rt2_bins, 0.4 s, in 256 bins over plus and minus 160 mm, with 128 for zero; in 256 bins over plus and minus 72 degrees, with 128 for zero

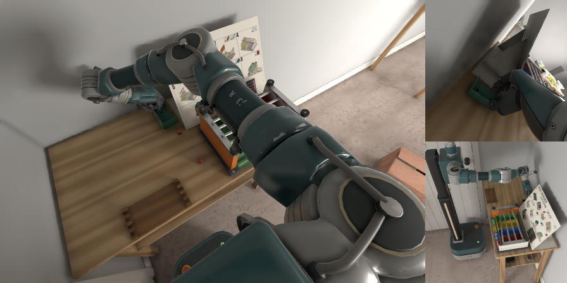R 638 -100 84, 0 -10 -99, 7 -99 10, 15, tips 15 32 124, 24 62 126, 6 61 125, -10 40 66, -22 39 60. Base. Head -32 59. Camera 113 -37 628, 44 -28 -85, -53 -85 0

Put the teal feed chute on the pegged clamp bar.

0 132 127 116 128 128 125 215 128 128 128 128 128 128 128 128 128 128 128 128 128 128 128 128 128 128 128 128
